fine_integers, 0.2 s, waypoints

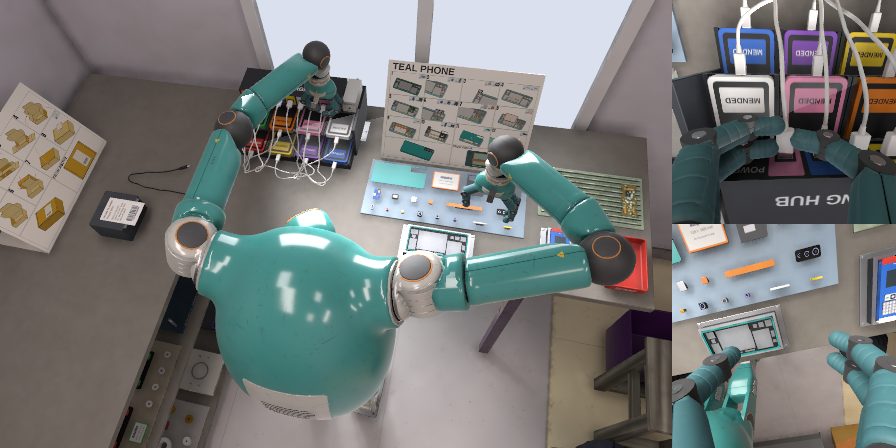R 324 -371 195, -1 0 -100, -19 -98 0, 85, tips 0 -51 146, 12 50 147, -12 50 147. L 612 119 140, 3 5 -100, 5 100 5, 6, tips 0 14 129, 12 -7 130, -12 -12 131. Base. Camera -357 -239 1348, 44 18 -88, 21 -97 -9
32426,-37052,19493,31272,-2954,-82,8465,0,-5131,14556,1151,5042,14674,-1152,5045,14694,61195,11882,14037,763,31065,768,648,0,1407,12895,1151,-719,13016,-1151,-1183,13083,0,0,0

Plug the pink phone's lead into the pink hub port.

32855,-36958,19331,31279,-2963,-144,8389,0,-5116,14498,1151,5105,14629,-1151,5009,14696,61235,11847,14015,744,31107,87,0,0,80,12147,1151,399,12418,-1152,-124,12503,38,41,-2
